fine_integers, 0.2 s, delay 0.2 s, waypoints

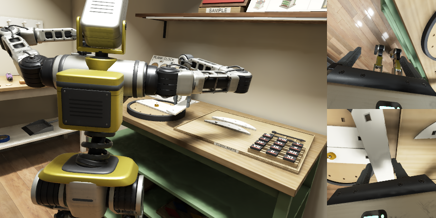R 367 -311 87, 0 0 -100, -45 -89 0, 56. L 360 162 171, 0 0 -100, 0 -100 0, 110. Base. Camera -744 -204 388, 96 -2 -29, 1 -100 8
36720,-31144,8675,30555,-7219,24,5641,35984,16222,17120,31415,24,7,11000,0,0,0

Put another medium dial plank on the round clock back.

38410,-27280,8654,31359,-2525,-50,4642,36028,16185,17170,31409,26,8,11000,-1,4,3
